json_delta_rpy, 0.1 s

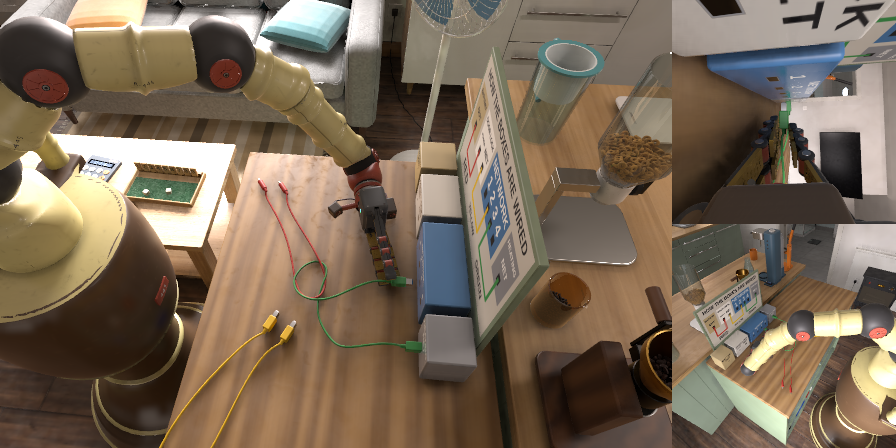R 692 27 41, 26 -96 -9, 0 -9 100, 13. Base. Camera 635 -382 768, -6 58 -81, 100 9 -1

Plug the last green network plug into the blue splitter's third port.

{"arm": {"position": {"x": 2.2, "y": 0.3, "z": 0.0}, "grip": 0.00}}
